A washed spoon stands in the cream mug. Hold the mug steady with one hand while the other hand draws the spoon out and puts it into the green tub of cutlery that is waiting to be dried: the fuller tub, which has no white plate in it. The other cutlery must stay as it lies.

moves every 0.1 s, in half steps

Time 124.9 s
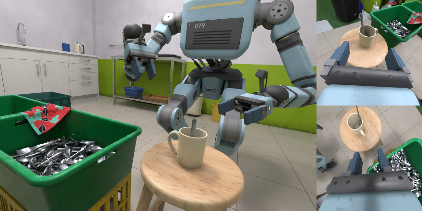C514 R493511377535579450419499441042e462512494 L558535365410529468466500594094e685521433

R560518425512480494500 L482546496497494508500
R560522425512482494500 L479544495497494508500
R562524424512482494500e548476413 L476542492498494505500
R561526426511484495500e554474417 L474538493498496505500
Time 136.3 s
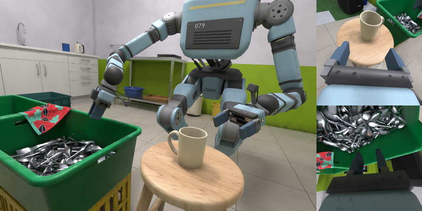C514 R439555397463590477553500415034e435490503 L558546365415538463461501592094e676527444

hold
hold
hold
hold
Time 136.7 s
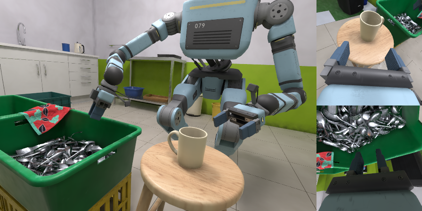C514 R439555397463590477553500415034e435490503 L558546365415538463461501592094e675527444

done
